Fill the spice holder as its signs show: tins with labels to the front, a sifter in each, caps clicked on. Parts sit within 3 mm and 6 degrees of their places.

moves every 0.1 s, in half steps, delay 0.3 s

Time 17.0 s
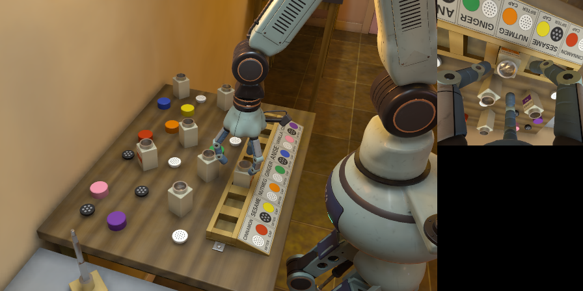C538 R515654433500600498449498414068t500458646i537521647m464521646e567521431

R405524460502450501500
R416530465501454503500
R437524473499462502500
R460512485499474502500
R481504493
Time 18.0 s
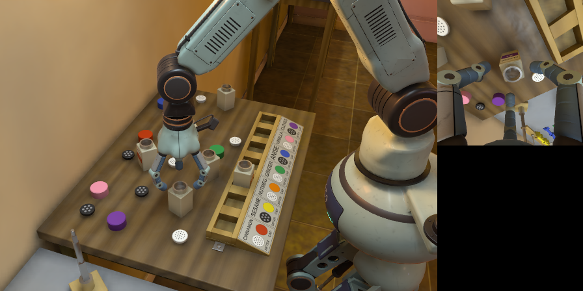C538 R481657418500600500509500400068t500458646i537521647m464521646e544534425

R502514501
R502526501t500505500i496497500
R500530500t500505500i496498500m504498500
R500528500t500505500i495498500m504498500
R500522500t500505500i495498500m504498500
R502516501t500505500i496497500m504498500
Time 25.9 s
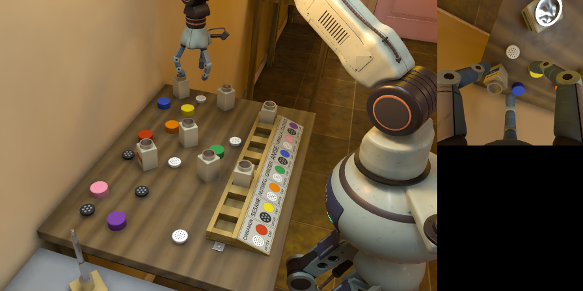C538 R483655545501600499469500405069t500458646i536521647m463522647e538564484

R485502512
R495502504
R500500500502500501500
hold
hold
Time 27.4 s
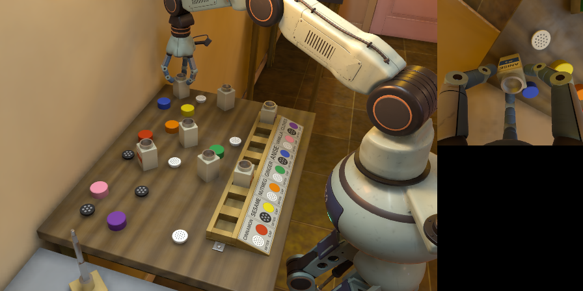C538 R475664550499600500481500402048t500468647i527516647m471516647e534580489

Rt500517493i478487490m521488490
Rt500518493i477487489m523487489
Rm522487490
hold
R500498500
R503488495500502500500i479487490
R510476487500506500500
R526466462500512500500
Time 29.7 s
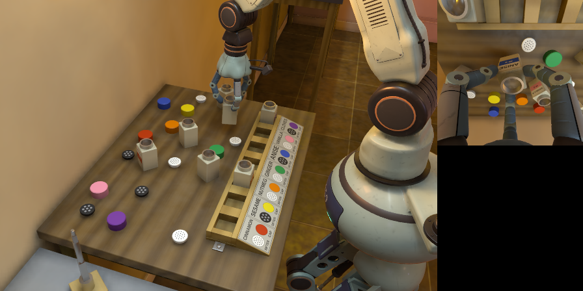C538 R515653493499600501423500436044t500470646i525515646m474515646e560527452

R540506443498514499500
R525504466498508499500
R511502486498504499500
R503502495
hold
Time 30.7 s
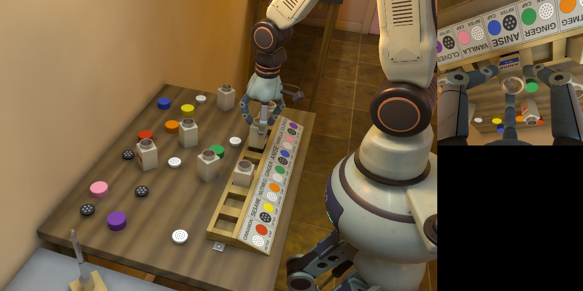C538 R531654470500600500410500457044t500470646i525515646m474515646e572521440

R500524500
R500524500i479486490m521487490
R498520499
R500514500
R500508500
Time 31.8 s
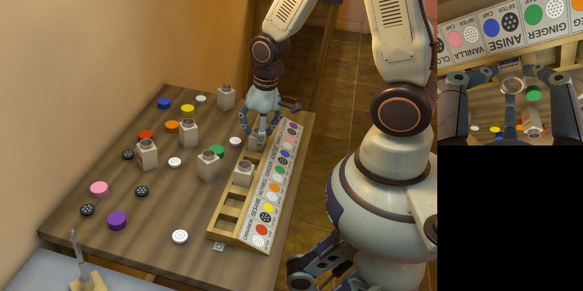C538 R531662470500600500410500456045t500469646i526515646m473515646e565524444

R500498500t500496500i503502500m497502500
R500488500t500490500i509505500m491505500
R497474501t500489500i510505500m491505500
R489464503t500493500i507504500m494504500
R474462508500498500500t500498500
R446468516500488500500
R420480523500476500500
R403492527500464500500
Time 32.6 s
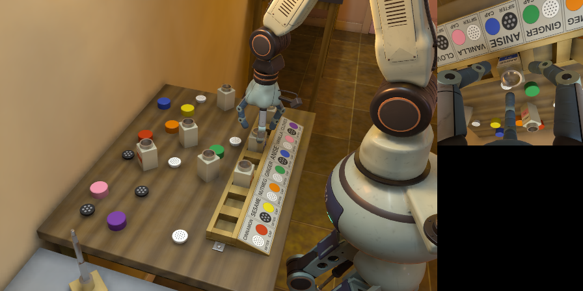C538 R529656470499600500410500456068t500457647i536521647m464521646e569522441

R398498528500454500500
R398502528500448500500
R398508528500448500500
R402514526499448502500
R413518524501450503500
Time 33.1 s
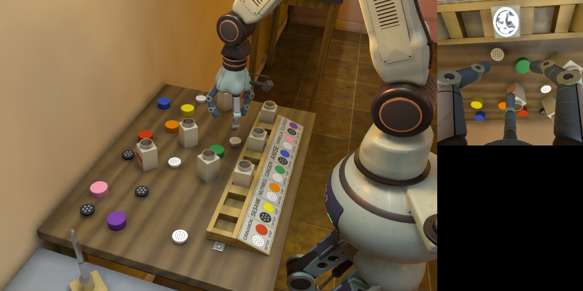C538 R509653476500600500425500434069t500458647i537521647m464521646e560526445

R439516519501464503500
R462510512501476503500
R482504506501488503500
hold
R501500498500500500500
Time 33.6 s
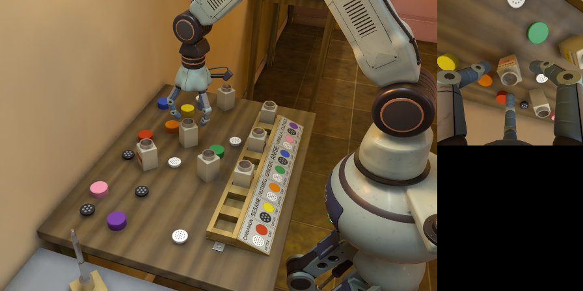C538 R485656482500600500460500408069t500458647i537521647m464521646e544537451

hold
R500500500
R500504500t500505500i496498500m504497500
R500514500
R500524500t500505500i496498500
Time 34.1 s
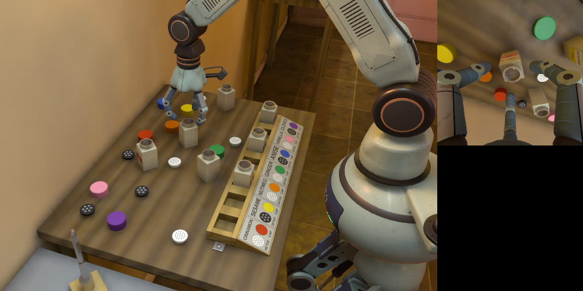C538 R483656483500600500466500406069t500458647i537521647m464521646e543538452

R500530500t500505500i496497500m504498500
R500530500t500505500i496497500m504498500
R500524500t500505500i496497500m504498500
R500514500t500505500i495498500m504498500
R500506500t500505500i495498500m504498500
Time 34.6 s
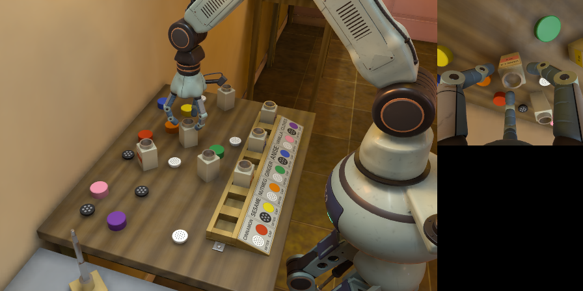C538 R483663483500600500466500406054t500466647i531518647m469518646e540541453

Rt500505500i499499500m504498500
R500502500t500506498i492495497m507496498
Rt500512495i484490493m516491493
Rt500517492i477487489m522487489
Rt500517493i478487490m521487490
Rm520487491
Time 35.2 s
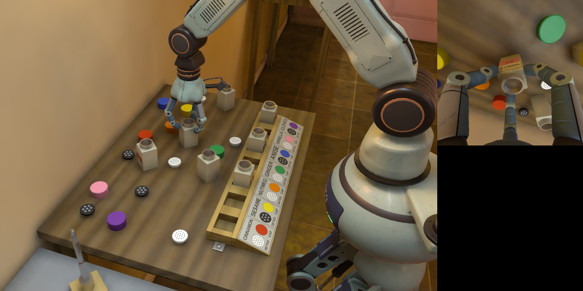C538 R483664483500600500466500406046t500471647i527516646m473516646e539542454

Rt500516494
R500498500
R507492500
R518482502
R541476502
R565474505500502500500
R587476507500508500500
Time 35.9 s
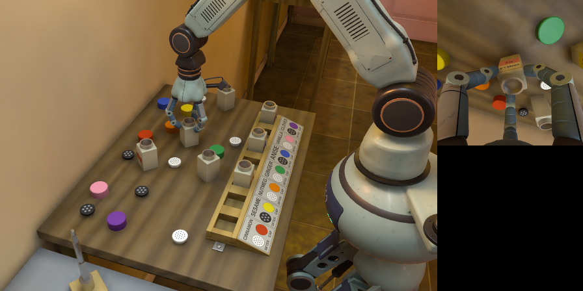C538 R484664483500600500466500406044t500471646i526515646m474516646e540541453

R596478508500514500500
R599480507498530499500
R597482506499544497500
R599482507499552497500
R599484507501556498500
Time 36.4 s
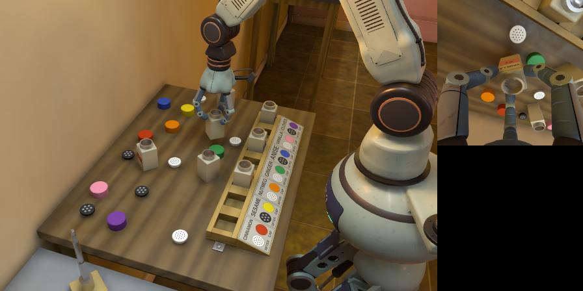C538 R507657485499600500454499411044t500471646i526515646m474516646e555530451

R592492507501558498500
R581498506499554497500
R559502504498542499500
R536502503500528500500
R515502502501514498500
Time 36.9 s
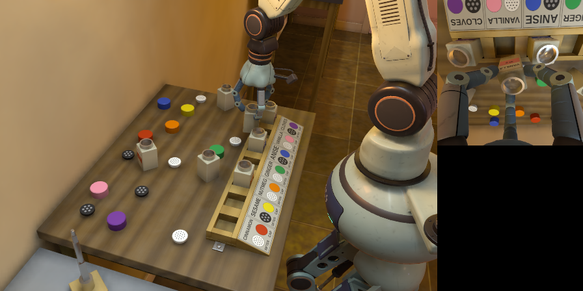C538 R533654487499600500417499445044t500471646i526515646m474516646e569523447

hold
R500500500i480487491
hold
R500502500
R500508500
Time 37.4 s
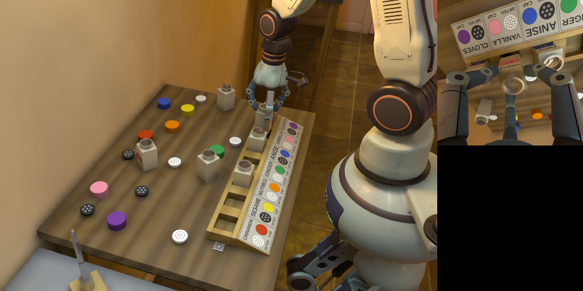C538 R537654487500600500410500456044t500471646i526515646m474516646e571522446

R500514500500498500500
R500518500
R500522500
R500524500
R500524500
R500520500
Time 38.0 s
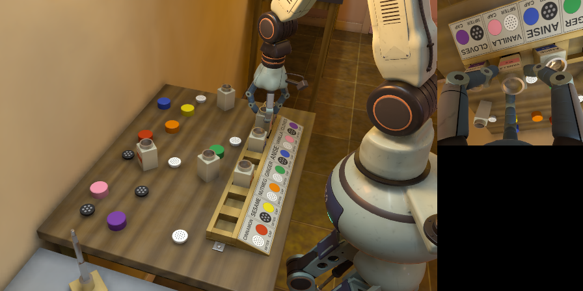C538 R537657487500600500411500455044t500471646i526515646m474516646e568523449

R500514500
R500508500
hold
hold
Rt500508497i490493496m510493496
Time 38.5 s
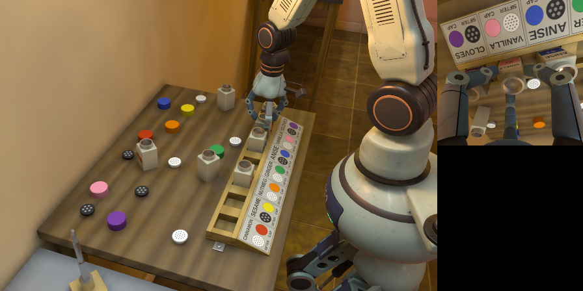C538 R537662487500600500411500455044t500471646i526515646m474516646e565525452

Rt500499500i499500500m501500500
Rt500498500i502501500m498501500
R500498500t500497500i503502500m497502500
R500488500t500489500i509505500m491505500
R496472500t500488500i509505500m490505500
R484452495500506500500t500492500i506504500m494503500
R471442489500514500500
R449450480498526499500m500500501
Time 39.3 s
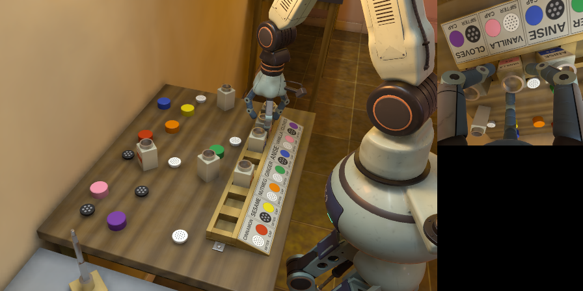C538 R537660487500600500411500455064t500460646i534520646m466520646e567524450

R424464472498540499500
R408482467500554500500i500500501
R400496464500566500500
R397504462500572500500
R397508462499574502500
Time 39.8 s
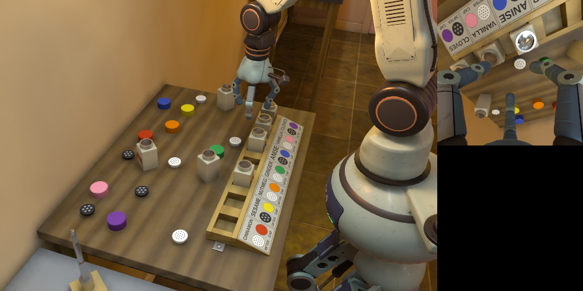C538 R524649482500600500402500478069t500457646i537521646m463521647e569522444

R397512462499574502500
R395514461501574503500
R397516462501574503500
R397516462499574502500
R398516463499574502500
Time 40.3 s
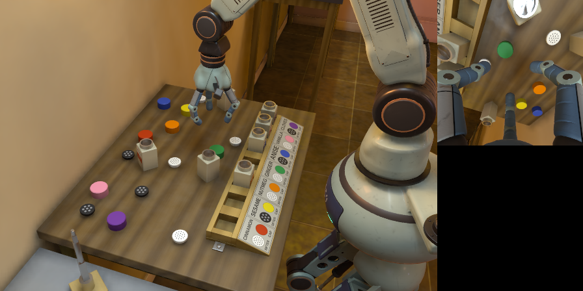C538 R493650471501600500413500549069t500457646i537521647m463521647e552530444

R398518463499572502500
R404518464501562503500
R411516469501552503500
R437512477499536502500
R462508486499522502500
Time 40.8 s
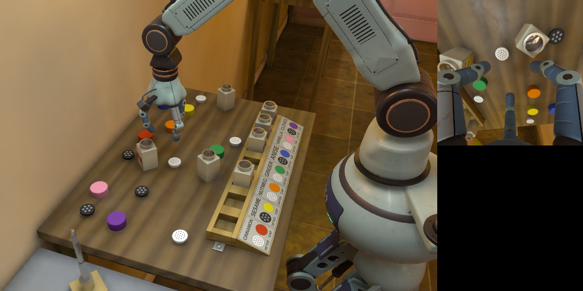C538 R468654461501600500457500590069t500457646i537521647m463521647e538540443

R483504494501512503500
hold
hold
hold
R501514503t500504501i495497500m505497500
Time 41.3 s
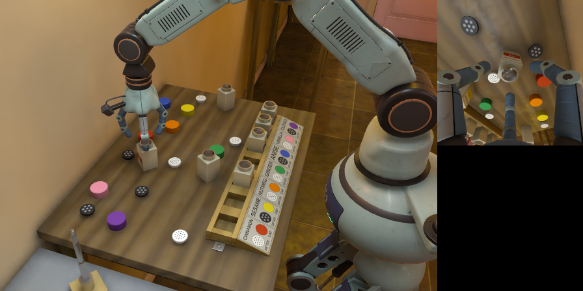C538 R456656457500600500480500598069t500457646i537521647m463521647e529549441

R501528503498500499500
R499532502t500505500i495497500m505497500
R497528501t500506500i495497500m505497500
R500522500t500506500i495497500m505497500
R500516500t500505500i495497500m505497500
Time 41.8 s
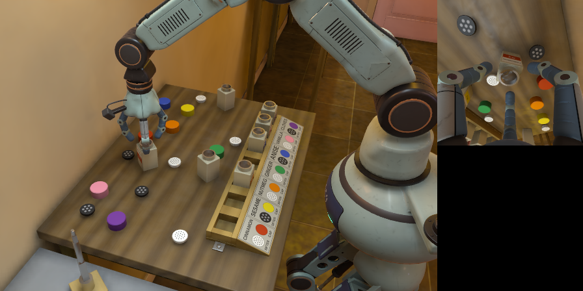C538 R456661457500600499480501598059t500462647i532519647m468519647e527551442

R500508500t500506500i495497500m505497500
Rt500506500i495497500m501500500
Rt500504499i495497498m505497498
Rt500510496i486492494m514492494
Rt500516493i479487489m522487490
Rt500517493i477486489m523487490
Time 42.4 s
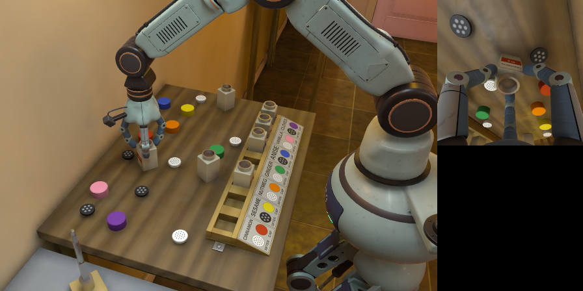C538 R456664457500600500480500598046t500469647i527516647m473516647e526552442

Ri478487489
Rm522489490
R500498500500498500500
R502494497500494500500
R507488493500488500500
R520482479500474500500
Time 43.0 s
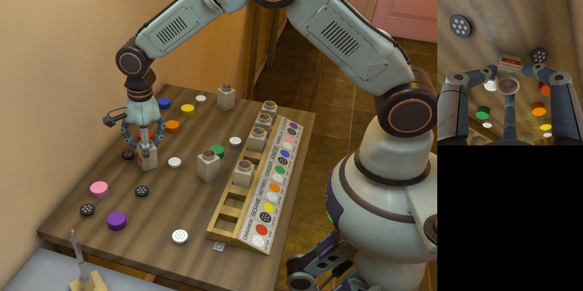C538 R456665457500600499480500598044t500470646i526515646m474514646e526552442

R531480465500462500500
R541482453500448500500
R551484444500438500500
R554486439500430500500
R553488441500426500500
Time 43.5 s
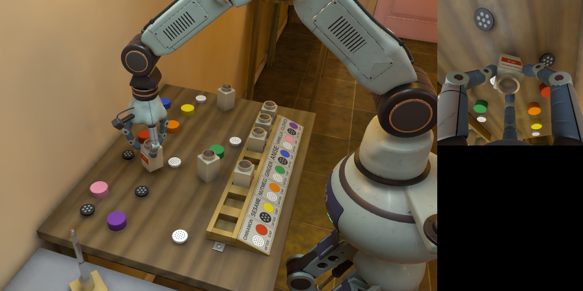C538 R462660450500600500453500588044t500470646i526515646m474514646e531546439

R554488439498424499500
R555488438498426499500
R555490438500424500500
R555490438501424498500
R554490439501426498500
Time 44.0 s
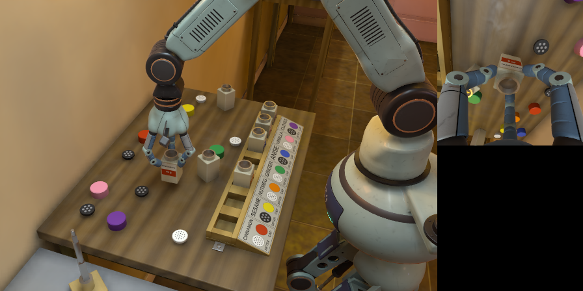C538 R475657435499600500410499545044t500470646i526515646m474514646e539537433

R557492439498424499500
R557492439498424499500m523490490
R554494439501426498500
R551496440500430500500
R553498441498432499500
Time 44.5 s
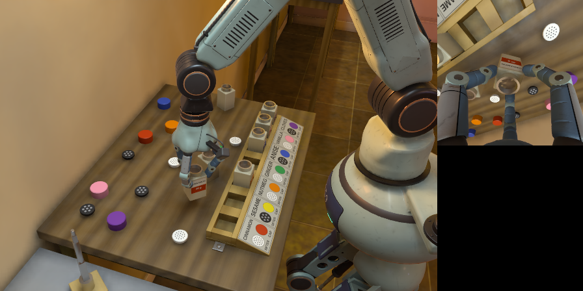C538 R492655416499600500405499468044t500470646i526515646m474515646e552529425

R548498450499444497500
R538500458501456498500
R526502469500470500500
R516502482498482499500
R508502491498492499500
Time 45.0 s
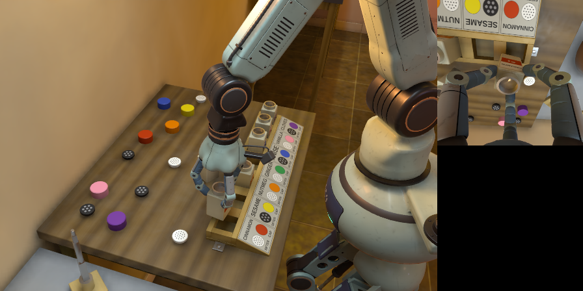C538 R505654402499600501438500422044t500470646i526515646m475515646e559525420

R501500498
hold
hold
R500506500
R500514500500502500500
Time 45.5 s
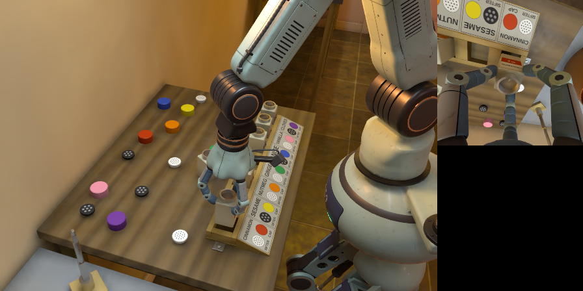C538 R507654399499600500444500417044t500470646i526515646m475515646e559525420

R500520500
R500522500500502500500i477488489
R500522500
R500524500
R500520500
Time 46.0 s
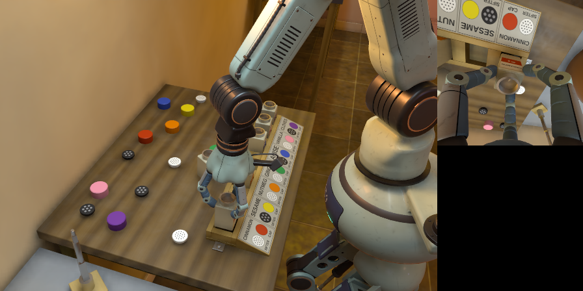C538 R507658399500600500443500418044t500470646i526515646m475515646e557526419

R500514500
R502508501
R502504501
R500502500
hold
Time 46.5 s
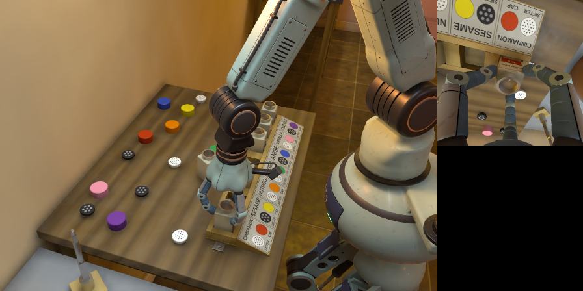C538 R507663399500600500443500418044t500471646i526515646m474515646e553528418

hold
Rt500508497i488494496m512495496
R500500500t500501500i499500500m501500500
Rt500498500i502501500m498501500
Rt500496500i503502500m497502500
R500492500500494500500t500490500i508505500m491505500
R500478500500486500500t500489500i509505500m490506500
R501458503500470500500t500493500m493504500
R499446506500456500500i503501500
R495454520500444500500
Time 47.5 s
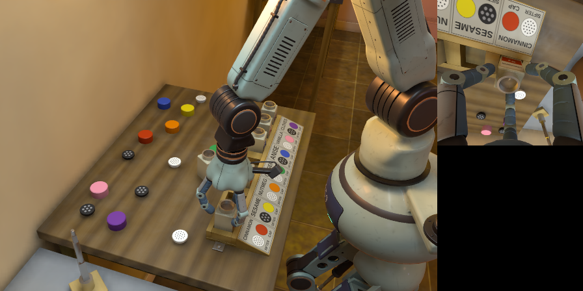C538 R507661399500600500447500415063t500461646i534520647m466520646e555527418

R491470537500436500500
R486488560500432500500
R481498580500432500500
R480506593500432500500
R478510597503430499500
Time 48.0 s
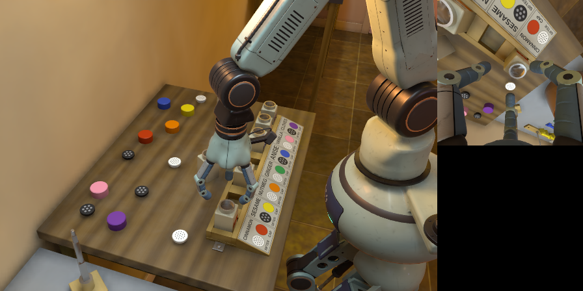C538 R506651405499600499490499400068t500458646i537521647m463521646e562524422

R479512595503430499500
R479514595502430501500
R481514587502438501500
R485516578502446501500
R487516555502462501500
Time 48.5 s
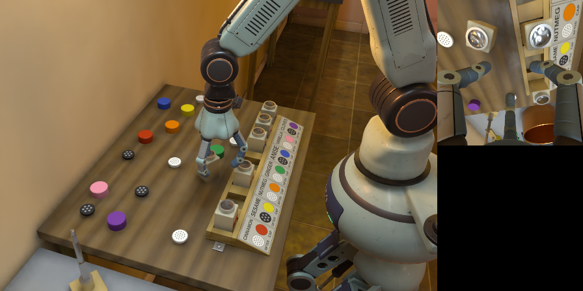C538 R500653433500600499557499418068t500458646i537521647m463521646e558526431

R492514532502476501500
R496506514502488501500
hold
R500500500
hold
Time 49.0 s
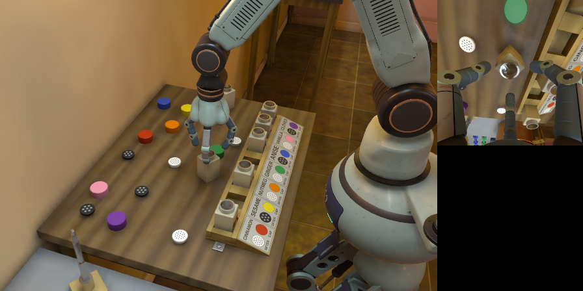C538 R497657446500600499580500439068t500458646i537521647m463521646e553528435

R500502500t500505500i496498500m504497500
R500514500
R499526497i496497500
R499530497t500504500i495497500m504498500
R500528500t500504500m504498500
R500522500t500504500i495498500m504498500
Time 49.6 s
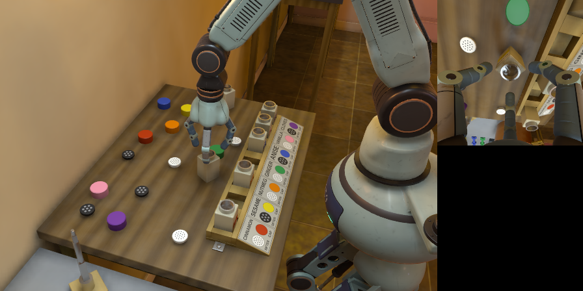C538 R497659446499600500580500440061t500462646i534520647m466519646e551529436

R500514500t500504500i495498500m504498500
Rt500504500i495497500m504498500
R500502500t500504500i496497500m504498500
R500502500t500502499i496498498m503498499
Rt500509497i488493495m511493496
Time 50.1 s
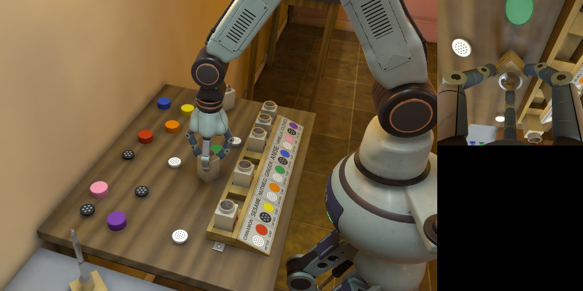C538 R497664446499600500580500440048t500468646i527516647m472516646e548532436

Rt500515495i480489491m519489492
Rt500517494i478488490m522488490
Ri479488490
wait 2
R500496500500506500500
R500490500500512500500
R500482500500522500500
R500474500501534498500
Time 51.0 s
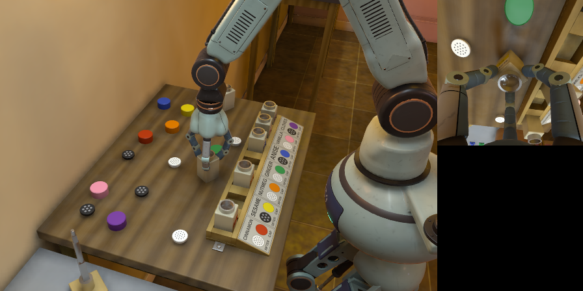C538 R497665446499600500580501439044t500470646i525514646m473515646e548531436

R502462497501548498500
R504456493500558500500
R507452485500566500500
R511452479500572500500
R515454472500576500500
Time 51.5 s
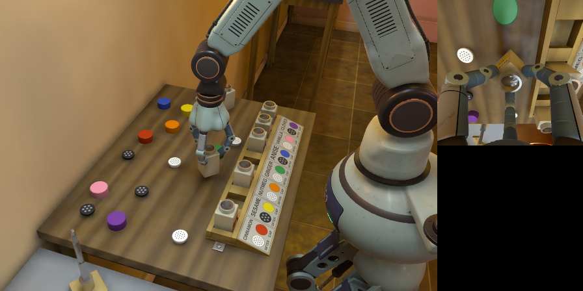C538 R497658445500600500557500418044t500470646i525514646m473515646e554528435

R519458465500576500500
R523464460498576499500
R525472456498576499500
R526480455500576500500i479489491
R526490455500576500500
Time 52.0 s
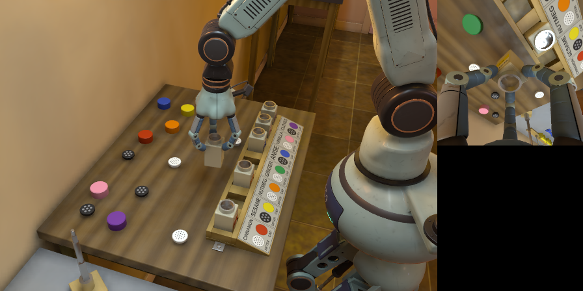C538 R500646439499600501499501400044t500470646i525514646m473515646e563523432

R525500456498576499500
R523510460498576499500
R519518465500576500500
R516526470500576500500
R514532473498572499500
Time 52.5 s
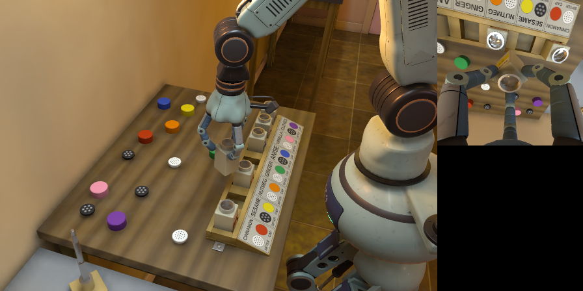C538 R508642426500600500429500430044t500470646i525515646m473515646e571520429

R510536480497562501500
R508534486499552502500
R505528491500542500500
R502518497500528500500
R501512498500516500500
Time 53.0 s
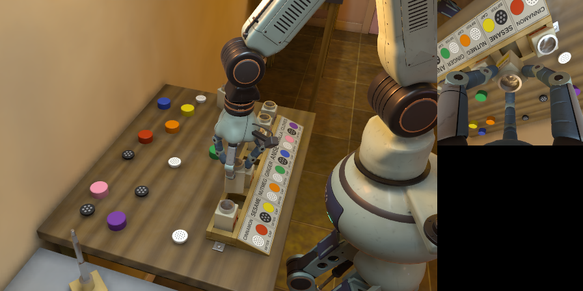C538 R512650419500600500401500486044t500470646i525515646m473515646e567522427

R501506498500508500500
hold
hold
R500506500
R500514500i479490491m521487490
